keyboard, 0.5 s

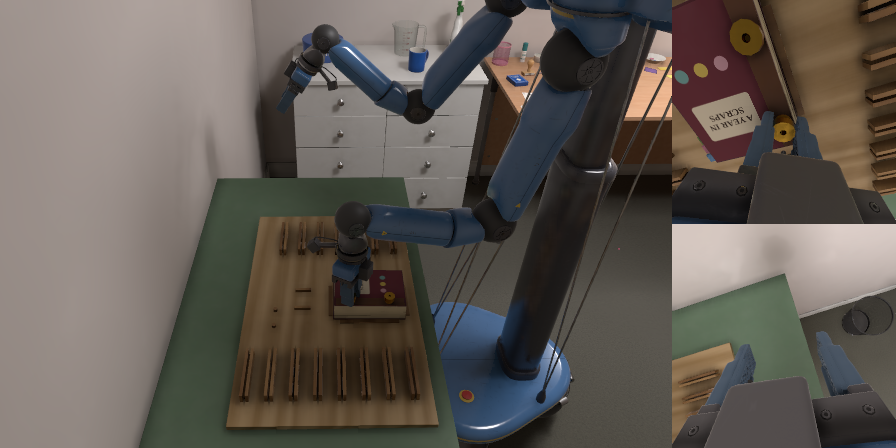R -149 678 1435, -54 84 6, 12 0 99, 70. L 35 890 862, 0 100 0, -48 0 -88, 24. Base. Camera 973, 0 62 79, 100 0 0

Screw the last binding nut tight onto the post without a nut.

L> e64 x24
